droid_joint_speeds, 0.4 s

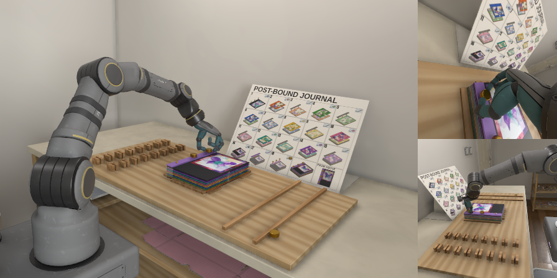R joints -36 38 -31 76 -17 53 70, 599 59 888, -1 0 -100, 67 -74 -1, 13, tips 16 21 91, 15 55 92, 5 38 52. Torso joints 440. Base. Camera -265 -634 1254, 75 60 -28, 64 -77 5

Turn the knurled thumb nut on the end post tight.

[1.25, -0.31, 1.21, 0.30, 0.75, -0.67, -2.51, 0.82, -0.002, 0.002, 0.000, -0.001, 0.002, 0.000, 0.000, -0.003, 0.011, 0.000, 0.000, 0.000, 0.000]
